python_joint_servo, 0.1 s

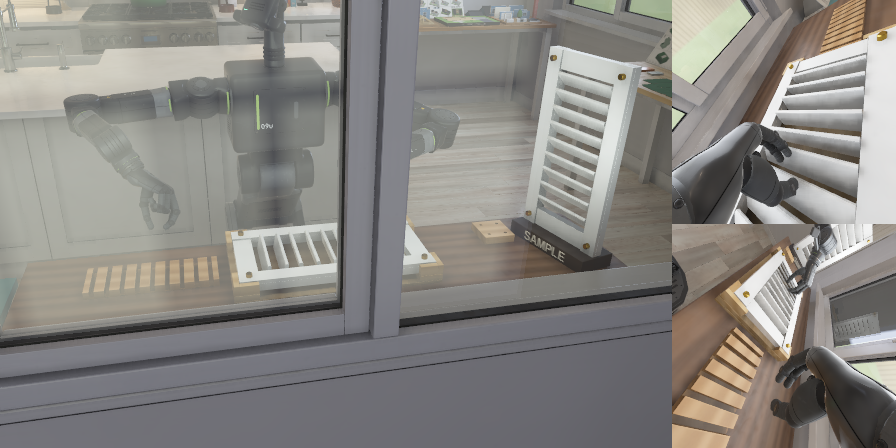R joints 68 85 -63 105 112 -54 -74, 457 -382 942, 41 -10 -91, 23 97 0, 23, tips 15 28 125, 24 65 125, 6 66 126, -10 40 66, -22 39 59. L joints 75 46 -81 107 67 -53 15, 487 106 852, 0 0 -100, -67 74 0, 30, tips 15 -24 124, 24 -69 126, 6 -69 126, -10 -41 66, -21 -40 60. Torso joints 256. Base. Camera 1936 -357 1653, -86 25 -45, 27 96 1
right.servo_j([1.181, 1.492, -1.102, 1.839, 1.955, -0.935, -1.289])
right.gripper.move(0.023)
right.move_thumb(0.015, 0.028, 0.125)
right.move_index(0.024, 0.065, 0.125)
right.move_middle(0.006, 0.066, 0.126)
right.move_ring(-0.010, 0.040, 0.066)
right.move_little(-0.022, 0.039, 0.059)
left.servo_j([1.316, 0.811, -1.422, 1.872, 1.171, -0.922, 0.270])
left.gripper.move(0.030)
left.move_thumb(0.015, -0.024, 0.124)
left.move_index(0.024, -0.069, 0.126)
left.move_middle(0.006, -0.069, 0.126)
left.move_ring(-0.010, -0.041, 0.066)
left.move_little(-0.021, -0.040, 0.060)
torso.move(0.256)
base.move(0.000, 0.000, 0.000)

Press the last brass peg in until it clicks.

right.servo_j([1.181, 1.492, -1.103, 1.839, 1.956, -0.934, -1.290])
right.move_thumb(0.014, 0.027, 0.125)
right.move_index(0.024, 0.066, 0.125)
right.move_little(-0.021, 0.039, 0.059)
left.servo_j([1.315, 0.709, -1.422, 1.861, 1.095, -0.961, 0.368])
